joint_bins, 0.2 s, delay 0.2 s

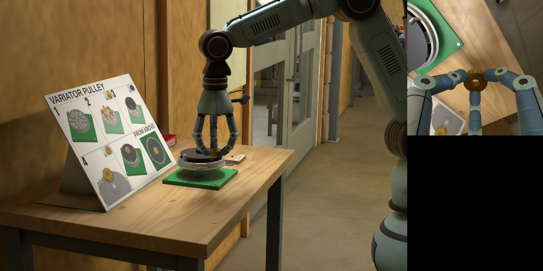R joints -30 11 93 -6 66 -85, 407 226 122, 0 0 -100, -45 89 0, 29, tips 0 -22 146, 20 12 146, -20 11 146. Torso joints 176. Base. Camera -123 1498 486, 39 -89 -23, -92 -40 0

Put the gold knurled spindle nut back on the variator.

142 132 121 131 130 64 25 128 128 128 128 128 128 128 128 128 128 128 128 128
